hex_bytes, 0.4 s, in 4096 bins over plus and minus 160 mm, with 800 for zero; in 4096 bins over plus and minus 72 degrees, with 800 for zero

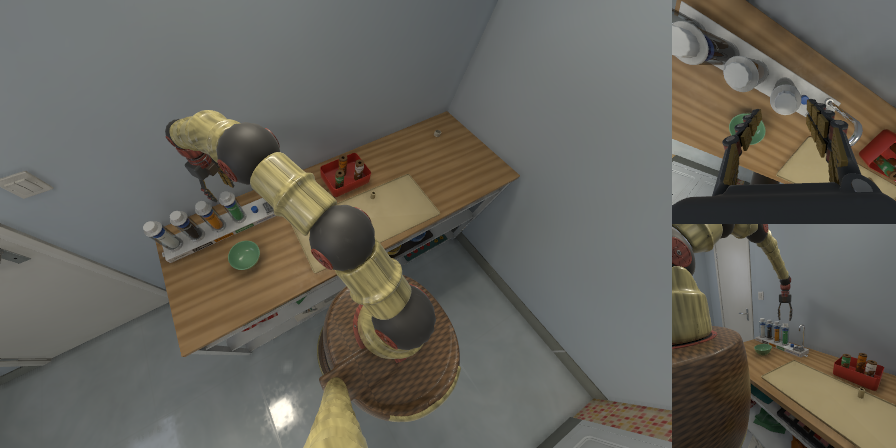R -444 793 573, 0 100 1, 47 -1 88, 74. Base. Camera 1054, 1 88 47, 100 -1 0

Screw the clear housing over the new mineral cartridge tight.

53462A5CB8098037C051C800800800
